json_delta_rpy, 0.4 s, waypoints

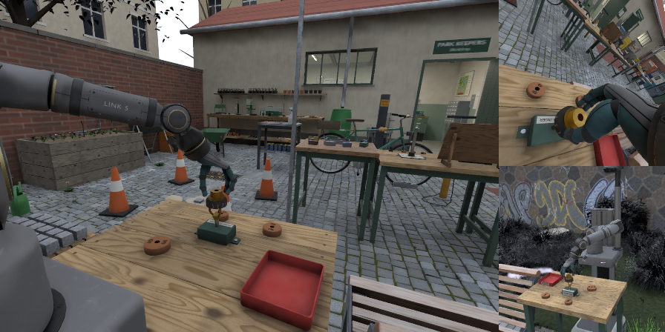R 525 8 136, -2 2 -100, 77 -63 -3, 47, tips 13 9 104, 18 69 105, 3 69 105. Base. Camera 0 -298 361, 90 36 -25, 38 -92 2

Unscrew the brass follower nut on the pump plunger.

{"arm": {"position": {"x": -0.6, "y": -2.9, "z": -1.4}, "rotation": {"roll": -0.9, "pitch": -0.2, "yaw": -60.1}, "thumb": {"thumb_x": 0.1, "thumb_y": 0.3, "thumb_z": 0.0}, "index": {"index_x": 0.0, "index_y": 0.2, "index_z": 0.0}, "middle": {"middle_x": 0.1, "middle_y": -0.4, "middle_z": 0.1}}, "base": {"forward": 0.1, "left": -0.1, "turn_left": 0.0}}
